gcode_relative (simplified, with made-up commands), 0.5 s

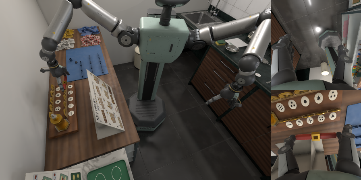R 283 -672 986, -1 0 -100, -97 -22 1, 119, tips 0 -70 146, 23 83 143, 0 67 147, -23 78 145. L 435 372 1015, 0 0 -100, 0 -100 0, 126, tips 0 76 145, 23 -74 147, 0 -74 147, -23 -74 147. Base. Camera 890 -183 1706, -61 2 -79, -2 100 4

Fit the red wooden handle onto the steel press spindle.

T1 G91 G1 X111.7 Y6.7 Z28.1 A0.2 B0.0 C1.2 S104.1
